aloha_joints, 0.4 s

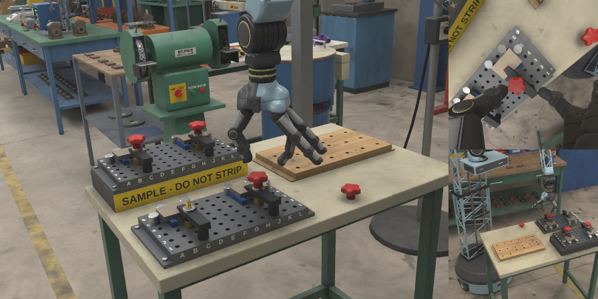R joints -52 63 -30 107 67 28 133, 597 285 145, 1 0 -100, -94 -35 -1, 58, tips 0 -41 175, 30 125 157, 0 40 178, -30 124 158. Torso joints 841. Camera -29 1169 570, 60 -72 -35, -78 -63 -6
[-0.902, 1.104, -0.515, 1.873, 1.162, 0.497, 2.323, 0.38, 0.000, -0.041, 0.175, 0.030, 0.125, 0.157, 0.000, 0.040, 0.178, -0.030, 0.124, 0.158, 0.841]

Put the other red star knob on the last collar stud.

[-0.767, 1.012, -0.368, 1.978, 1.062, 0.355, 1.658, 0.38, 0.000, -0.041, 0.175, 0.030, 0.124, 0.157, 0.000, 0.040, 0.178, -0.030, 0.126, 0.156, 0.841]
